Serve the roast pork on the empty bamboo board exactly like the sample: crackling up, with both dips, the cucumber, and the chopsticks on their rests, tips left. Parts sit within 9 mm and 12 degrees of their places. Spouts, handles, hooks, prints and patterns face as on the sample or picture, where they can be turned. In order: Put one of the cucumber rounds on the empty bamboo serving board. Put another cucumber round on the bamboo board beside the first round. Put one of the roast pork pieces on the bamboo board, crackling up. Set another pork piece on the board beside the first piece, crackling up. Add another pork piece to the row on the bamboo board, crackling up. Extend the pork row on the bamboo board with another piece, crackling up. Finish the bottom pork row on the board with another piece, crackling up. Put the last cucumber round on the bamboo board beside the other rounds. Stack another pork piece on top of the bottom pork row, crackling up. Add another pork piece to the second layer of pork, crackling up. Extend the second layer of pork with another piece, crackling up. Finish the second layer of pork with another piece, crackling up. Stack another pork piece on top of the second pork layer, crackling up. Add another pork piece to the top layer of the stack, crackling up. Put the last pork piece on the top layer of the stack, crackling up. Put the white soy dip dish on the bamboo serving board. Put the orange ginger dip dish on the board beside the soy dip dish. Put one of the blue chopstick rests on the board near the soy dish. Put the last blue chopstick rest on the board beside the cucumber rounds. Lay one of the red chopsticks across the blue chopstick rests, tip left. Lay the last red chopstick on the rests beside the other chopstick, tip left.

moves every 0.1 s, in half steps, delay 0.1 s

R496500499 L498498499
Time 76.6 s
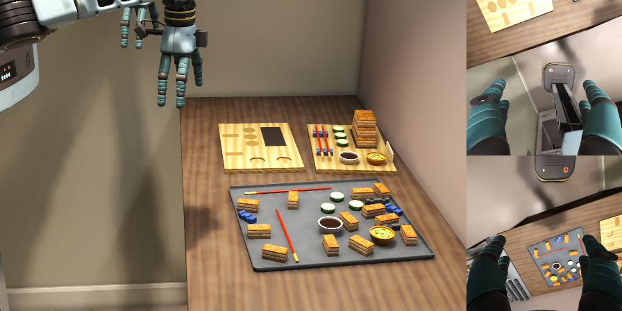C525 R476615569500600500523500597112t519434631i519566631m481566631r481434631e405574541 L445615663500600500477500403112t519566631i519434631m481434631r481566631e414573732

B501500503
B504499510
R498498499 L497500501 B509497520
B513496531
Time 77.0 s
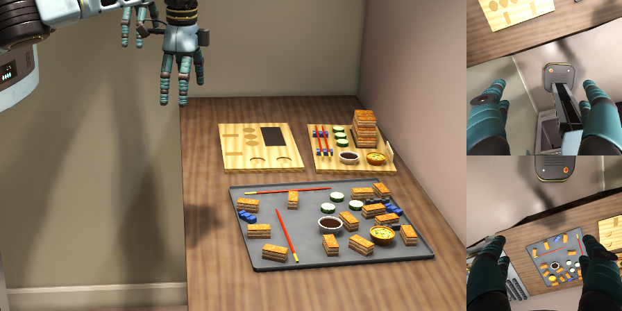C525 R477615571500600500521500598112t519434631i519566631m481566631r481434631e407574541 L445614664500600500479500402112t519566631i519434631m481434631r481566631e413573732

B517496540
B520495548
B524494556
B527494564
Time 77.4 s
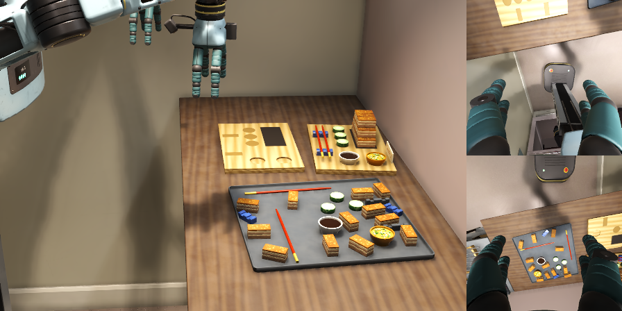C525 R492616584500600500508500600112t519434631i519566631m481566631r481434631e424574546 L447615673500600500492500400112t519566631i519434631m481434631r481566631e408573736

B529494569
L498500499 B531493573
B532493577
B533493579
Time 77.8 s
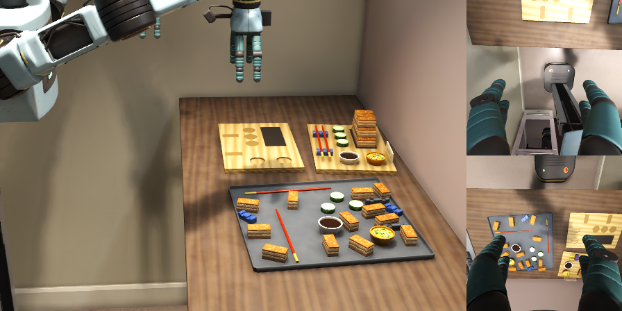C525 R510615611500600500487500599112t519434631i519566631m481566631r481434631e451574558 L448615688500600500514500401112t519566631i519434631m481434631r481566631e396573741

B534493579
B533492579
B532493577
B531493573
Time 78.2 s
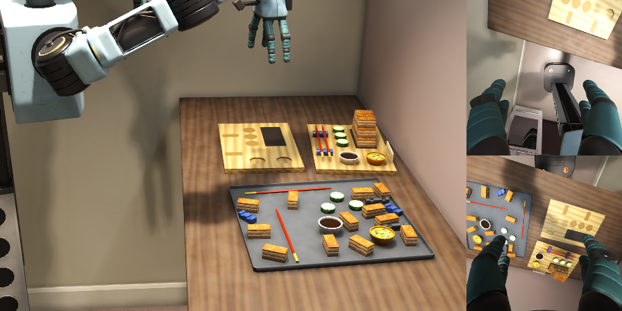C525 R524616645500600500463500593112t519434631i519566631m481566631r481434631e479574579 L444615705500600500537500407112t519566631i519434631m481434631r481566631e382573743

B529493568
B526494562
B523495555
B520495548
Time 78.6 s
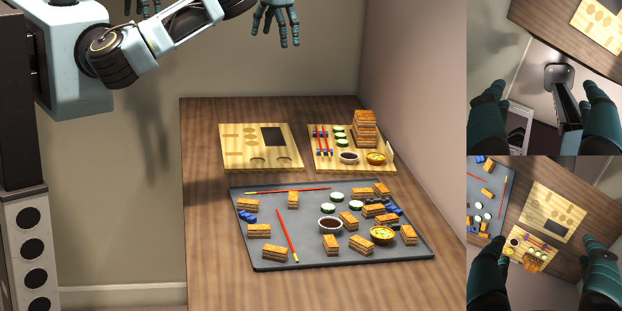C525 R529616676500600500445500584112t519434631i519566631m481566631r481434631e499574603 L439615718500600500555500416112t519566631i519434631m481434631r481566631e369573743

B516496539
B512497529
B508498519
B504499510
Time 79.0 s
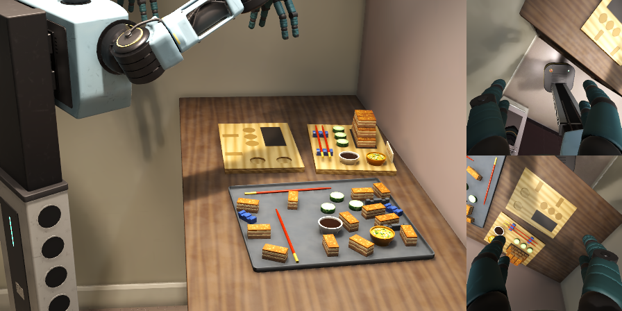C525 R528615692500600500436500577112t519434631i519566631m481566631r481434631e507574618 L435615724500600500564500423112t519566631i519434631m481434631r481566631e361573741

hold
hold
hold
hold
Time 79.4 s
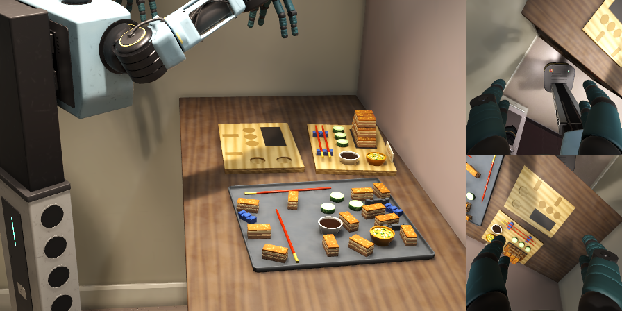C525 R528615693500600500436500577112t519434631i519566631m481566631r481434631e509574620 L434615725500600500565500424112t519566631i519434631m481434631r481566631e360573741

hold
R501500496t500508500i500492500m500492500r500508500
R500498493t500512500i500488500m500488500r500512500
R502498482501500498500t500511500
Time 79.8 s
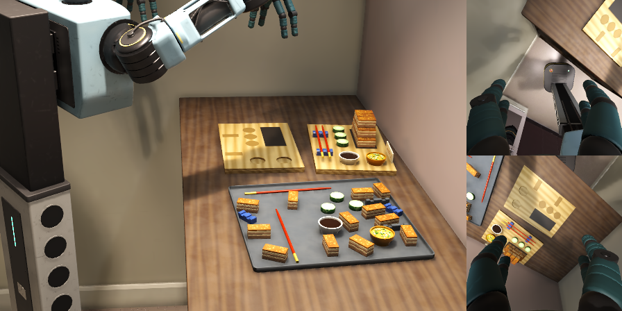C525 R528616694500600500436500577108t519438632i519562632m481562632r481438632e508574621 L434615725500600500564500424112t519566631i519434631m481434631r481566631e361573741

R506498473501498498500t500511499i500489499m500489499r500511499
R513500456502496497500t500511500i500489500m500489500r500511500
R517500442505496496500t500511500i500489500m500489500r500511500
R524502425506496494500t500512500i500488500m500488500r500512500
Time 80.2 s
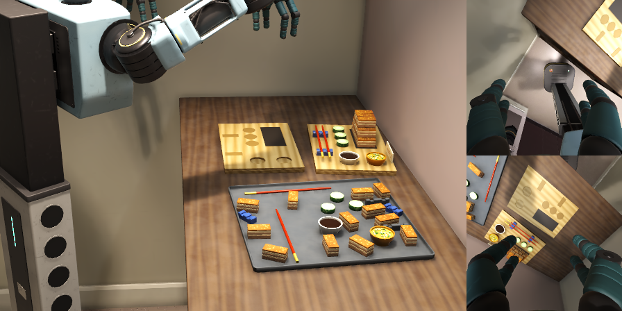C525 R530615688502600501435500576080t519453631i519549631m481549631r481451631e510574616 L434615725500600500564500424112t519566631i519434631m481434631r481566631e360573741

R527506412506494494500t500512500i500489500m500489500r500511500e523502407
R528514403506494494500t500512500i500489500m500489500r500511500e520508398
R530524400506494494500t500505500i500490500m500490500r500510500e517516396
R532536398507494493500t500504500i500495500m500495500r500505500
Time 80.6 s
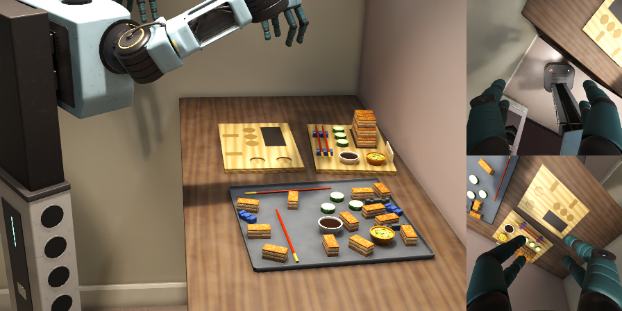C525 R535617673505600506432500573053t519467631i519536631m481536631r481464631e515574599 L434615725500600500564500424112t519566631i519434631m481434631r481566631e360573741

R532550398506492492500t500501500i500499500m500499500r500501500
R530564400506492492500t500506499i500493499m500493499r500507499
R530576400504492493500t500501500i500499500m500499500r500501500
R530588400506494494500t500505499i500491498m500491498r500509498
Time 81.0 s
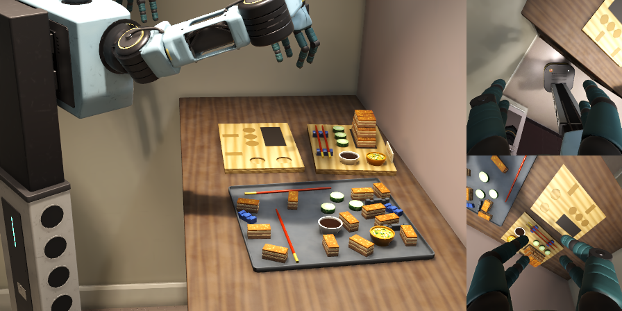C525 R541627656510599510429500570044t519471631i519531631m481531631r481469631e517581579 L434615725500600500565500424112t519566631i519434631m481434631r481566631e360573741

R530598400506494494500t500499500i500501500m500501500r500499500
R530608400506494494500i500501500m500501500r500499500
R529614399506492494500
R530614400507494493500
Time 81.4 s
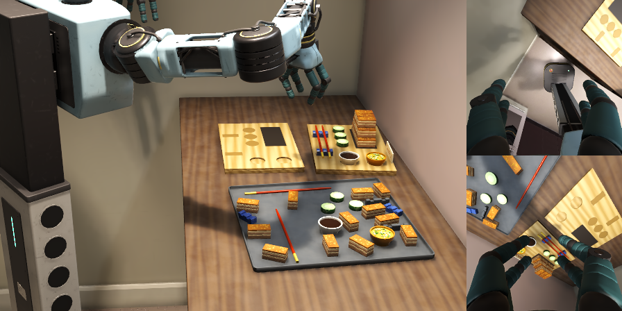C525 R547645638513598515426499567042t519471631i519529631m481529631r481471631e513594560 L434615724500600500565500424112t519566631i519434631m481434631r481566631e361573741

R530612400507494493500
R530604400506494492500
R529598399506494492500
R529586402507494493500
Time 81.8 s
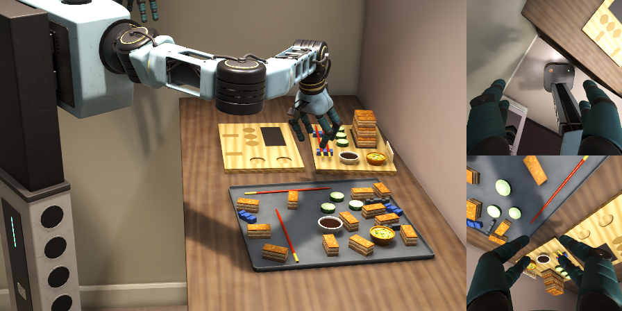C525 R553665620516597520423499564044t519470631i519530631m481530631r481470631e504605546 L434615724500600500565500424112t519566631i519434631m481434631r481566631e361573741

R527574405507494493500
R525560416507494493500e458526470
R522546428504496493500
R515532445503496495500
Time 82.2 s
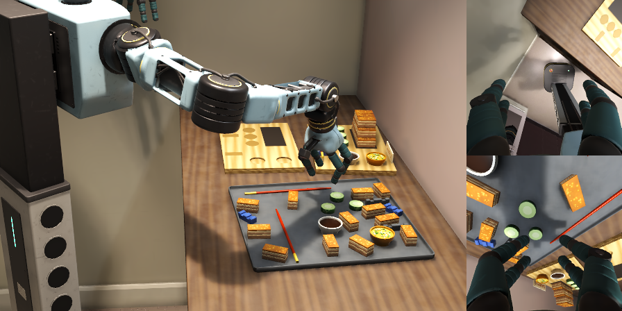C525 R558678604519595526420499561044t519470631i519530631m481530631r481470631e495611538 L434615724500600500565500424112t519566631i519434631m481434631r481566631e361573741

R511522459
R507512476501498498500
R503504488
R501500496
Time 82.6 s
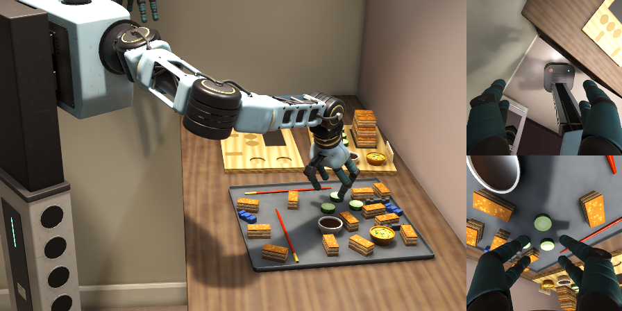C525 R561682597520594527419500559044t519470631i519530631m481530631r481470631e492613536 L434615724500600500565500424112t519566631i519434631m481434631r481566631e361573741

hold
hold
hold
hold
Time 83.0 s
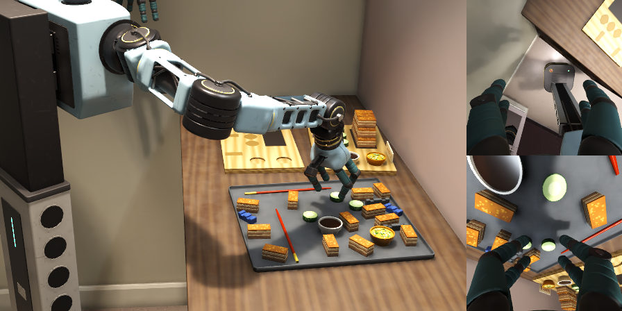C525 R561683597520594527419500559044t519470631i519530631m481530631r481470631e491613536 L434615724500600500564500424112t519566631i519434631m481434631r481566631e361573741

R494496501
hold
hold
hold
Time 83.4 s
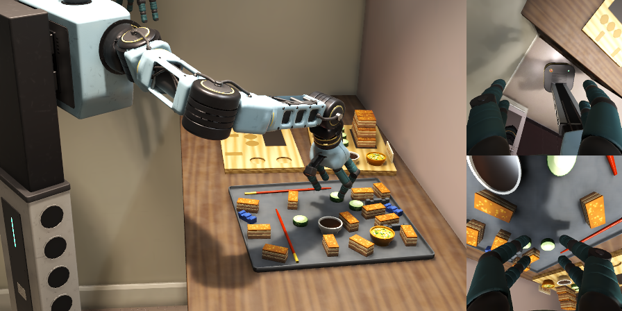C525 R561682597520594527419500559044t519470631i519530631m481530631r481470631e491613535 L434615724500600500564500424112t519566631i519434631m481434631r481566631e361573741

hold
R497498498500498500500
R492498494499494502500
R482498488495482504500
R468498479489468505500t500501500i500499500m500499500r500501500
R453498469484450506500t500500501
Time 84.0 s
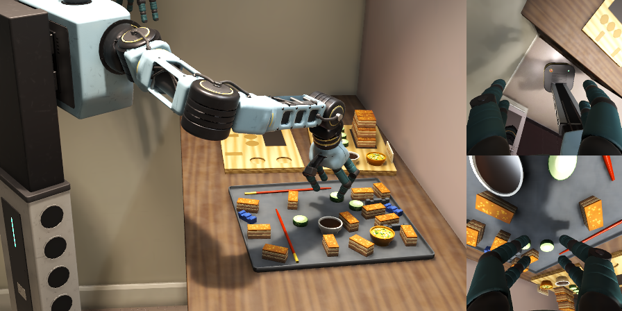C525 R559682596518595527417500556044t519470631i519530631m481530631r481470631e491613535 L434615724500600500565500424112t519566631i519434631m481434631r481566631e361573741

R442498461480436508500e479508488
R432500457477426509500
R432502457477426506500
R441504463479434503500t500500499
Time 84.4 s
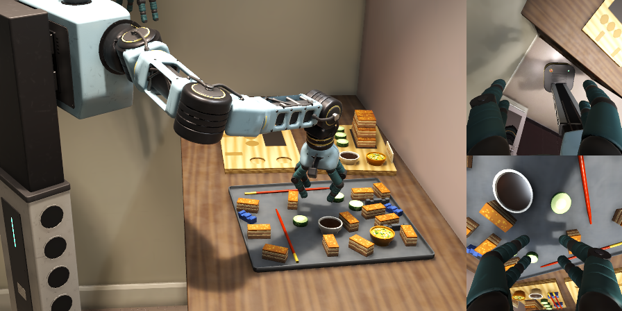C525 R550682590505598521403501523043t519470632i519530631m481530631r481470631e487614533 L434615724500600500565500424112t519566631i519434631m481434631r481566631e361573741

R452508468483448501500
R467506481487466501500
R481504489493482500500
hold
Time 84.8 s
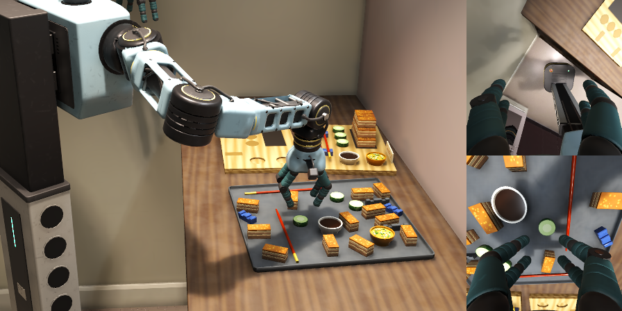C525 R541684583499599510401500489043t519470631i519530631m481530631r481470631e483614531 L434615724500600500565500424112t519566631i519434631m481434631r481566631e361573741

R497500498
hold
hold
hold
R497508501500498500500
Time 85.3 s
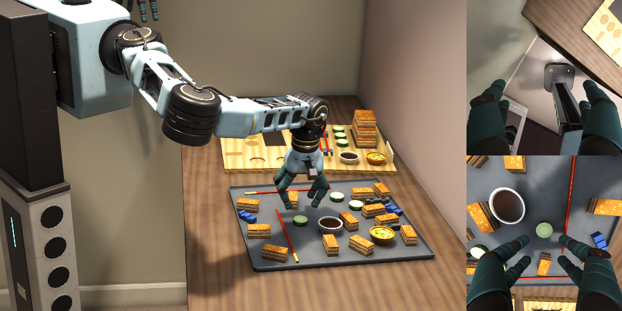C525 R540684583499600509401500486043t519470631i519530631m481530631r481470631e482614531 L434615724500600500564500424112t519566631i519434631m481434631r481566631e361573741

R497518501
R497528501497498501500
R497534501e511502505
R497534501
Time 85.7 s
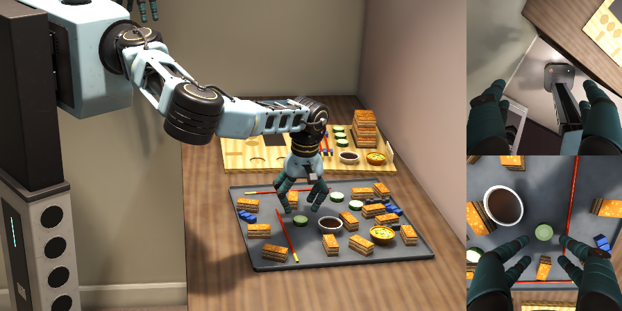C525 R540688583498600508401500485043t519470631i519530631m481530631r481470631e484613531 L434615724500600500565500424112t519566631i519434631m481434631r481566631e361573741

R497528501t500505500i500495500m500495500r500505500
R497518501
R497510498
Rt500504500i500495500m500495500r500505500
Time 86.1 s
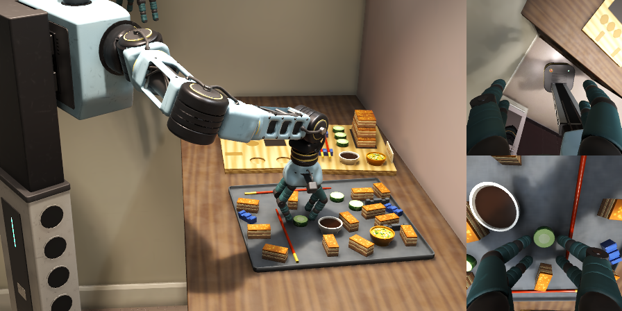C525 R540693583498600508401499485035t519474631i519526631m481526631r481474631e485613532 L434615724500600500565500424112t519566631i519434631m481434631r481566631e361574741

R498500499t500501500i500499500m500499500r500501500
Rt500504500i500494499m500494499r500506499
Rt500505499i500491498m500492498r500508498
Rm500492498r500508498
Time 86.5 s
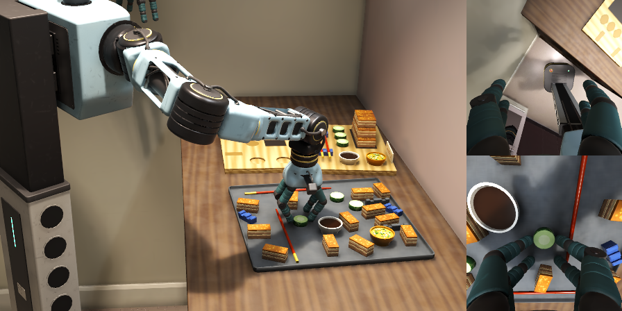C525 R540693583498600508401500485030t519477631i519523631m481522631r481478631e485613532 L434615724500600500565500424112t519566631i519434631m481434631r481566631e361573741

Rt500506499i500491498m500493499r500507499
R497494501m500496499r500504499
R497488501
R496476502
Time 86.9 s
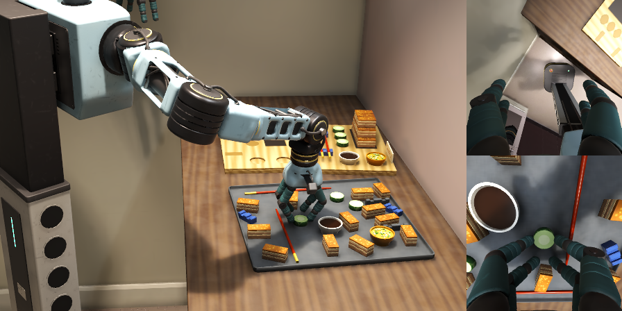C525 R540693583498600508401500485028t519478631i519522631m481515629r481485629e485613532 L434615724500600500564500424112t519566631i519434631m481434631r481566631e361574741

R496462507t500504499i500493499m500501501r500499501
R493448522t500503499i500495499m500503501r500497501
R488442543m500504501r500496501
R481450576500502500500t500502500i500496499m500504501r500496501
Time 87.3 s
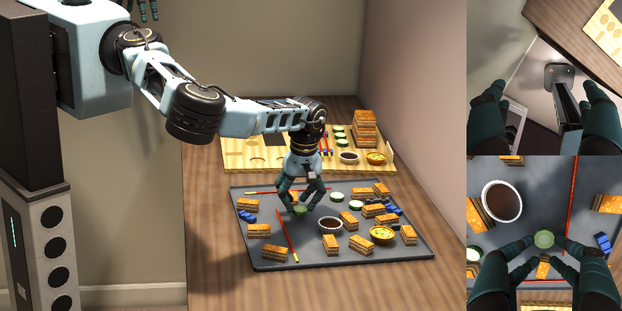C525 R540686585499600508401500485029t519478631i519523631m481516630r481484630e484613531 L434615724500600500565500424112t519566631i519434631m481434631r481566631e361573741

R476464604
R472480625500502500500t500504499i500494498m500499500r500501500
R468490638502502501500
R465496643503504499500m500499500r500501500
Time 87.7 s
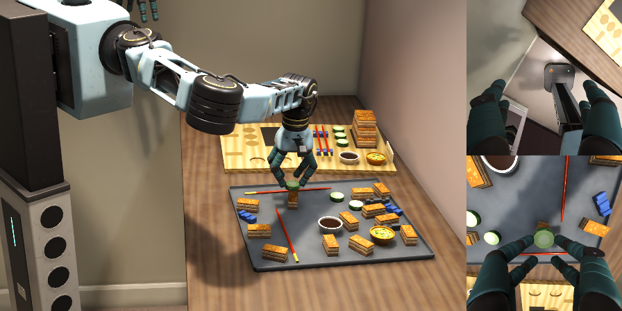C525 R536680604499600507401500486029t519478631i519522631m481518630r481482630e493611536 L434615724500600500564500424112t519566631i519434631m481434631r481566631e361573741

R464498644t500503499i500495499e592468590
R465498643e588462606 Le500494500
R465498643502502501500e582462619
R467498644503504499500i500494499e571466629
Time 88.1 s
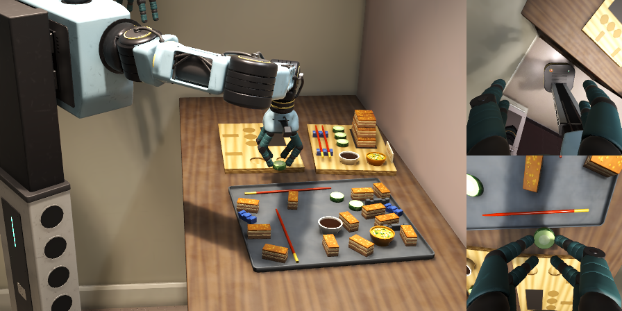C525 R530680630499600508401500488029t519478631i519523631m481517630r481483630e509605552 L434615724500600500564500424112t519566631i519434631m481434631r481566631e361573741

R467498644503504499500
R466498645503504499500
R466498645
R466498645503502499500e517496644
